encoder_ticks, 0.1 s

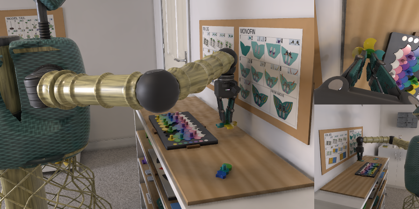R joints 97 50 88 103 -85 -92 -32, 746 -230 86, 0 0 -100, -100 7 0, 12. Torso joints 529. Base. Camera 329 -1420 479, 12 96 -26, 99 -13 -5
3146,2613,3051,3223,1079,1000,1679,12,529,0,0,2048

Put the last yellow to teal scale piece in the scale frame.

3149,2631,3052,3266,1082,999,1902,0,531,0,0,2048
